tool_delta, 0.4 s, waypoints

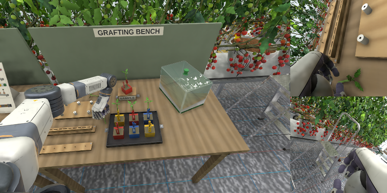R 516 323 271, 29 92 27, 67 -40 63, 5, tips 17 32 106, 18 62 108, 7 43 74, -10 40 66, -22 39 60. L -239 638 469, 21 96 -19, 67 0 75, 6, tips 17 -32 106, 18 -62 107, 6 -43 74, -10 -40 66, -22 -39 60. Base. Head 19 45. Camera 664, 0 71 71, 100 0 0

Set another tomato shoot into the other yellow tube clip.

R500500500500500500501t500500500i501500500m500500500r500500500l500500500 L508500525500500500500t500500500i500500500m500500500r500501500l500500499 B500500500
